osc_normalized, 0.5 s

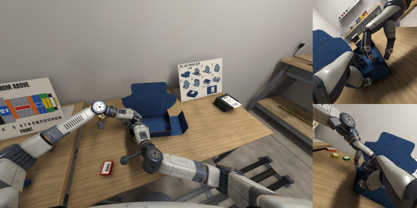R 436 126 82, 47 42 -77, 82 13 56, 26, tips 15 26 124, 21 67 125, 4 67 125, -12 68 122, -27 70 109. L 504 139 65, 5 -28 -96, -14 95 -29, 42, tips 16 -20 124, 21 -75 125, 4 -78 125, -13 -73 122, -28 -73 109. Base. Head 0 45. Camera 131 0 615, 71 0 -71, 0 -100 0

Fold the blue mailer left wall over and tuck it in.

[0.010, 0.003, 0.002, 0.000, 0.000, 0.000, 0.47, 0.000, 0.000, 0.000, 0.000, 0.000, 0.000, 0.000, 0.000, 0.000, 0.000, 0.000, 0.000, 0.000, 0.000, 0.000, -0.001, -0.005, -0.006, 0.012, 0.004, 0.004, 0.18, -0.007, 0.033, 0.007, 0.001, -0.009, 0.003, 0.000, -0.007, 0.004, 0.000, -0.008, 0.001, 0.000, 0.000, 0.000, 0.000, 0.000, 0.000, 0.000, 0.000]
